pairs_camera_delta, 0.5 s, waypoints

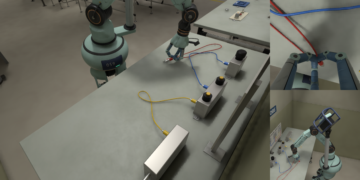R 226 -181 921, -12 71 70, -61 50 -61, 0, tips 0 2 131, 8 8 131, -8 3 131. Camera 1430, -6 -71 -71

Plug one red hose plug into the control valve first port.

position x=-1 y=-3 z=-15 rotation rx=-0.3 ry=-3.0 rz=-2.5 grip=+8 thumb thumb_x=+0 thumb_y=+13 thumb_z=-11 index index_x=-18 index_y=-14 index_z=-16 middle middle_x=+17 middle_y=-8 middle_z=-16
